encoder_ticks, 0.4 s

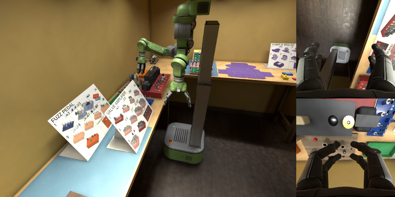R joints -41 -2 62 57 125 140 73, 443 120 197, 11 8 -99, -8 99 7, 25, tips 18 -21 147, 18 21 147, -18 20 146, -18 -20 147. L joints 96 -29 89 54 117 151 -152, 45 575 203, 0 0 -100, 99 12 0, 126, tips 18 74 147, 18 -74 147, -18 -74 147, -18 74 147. Torso joints 837. Base. Camera -44 1382 722, 28 -81 -51, -95 -30 -4
1577,2024,2751,2698,3475,3643,2879,25,18,-21,147,18,21,147,-18,20,146,-18,-20,147,3137,1720,3061,2662,3385,3767,323,126,18,74,147,18,-74,147,-18,-74,147,-18,74,147,837,0,0,2048

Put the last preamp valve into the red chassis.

1641,2293,2499,2508,3666,3372,2635,25,18,-20,146,18,21,147,-18,20,146,-18,-19,146,3136,1720,3061,2661,3384,3767,323,126,18,74,147,18,-74,147,-18,-74,147,-18,74,147,837,0,0,2048
